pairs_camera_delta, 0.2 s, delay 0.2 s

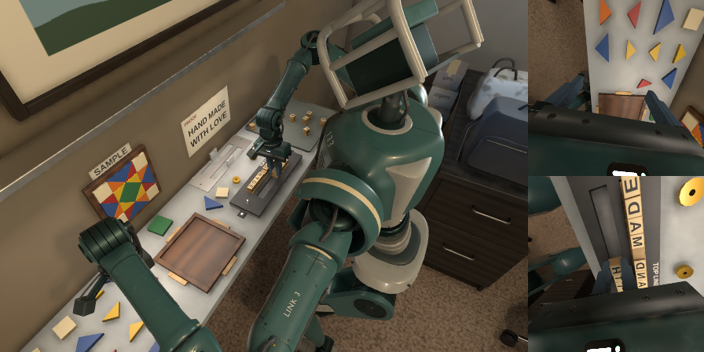R 38 -17 1052, 12 71 69, -86 -28 43, 17. L -251 243 649, 0 68 73, -77 -46 43, 110. Base. Camera 802, -1 -68 -73

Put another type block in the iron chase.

R: position x=+1 y=+2 z=+6 rotation rx=+2.2 ry=-2.9 rz=+2.6 grip=-8 | L: position x=+0 y=+0 z=+0 | base forward=+0 left=+0 turn_left=+0.0
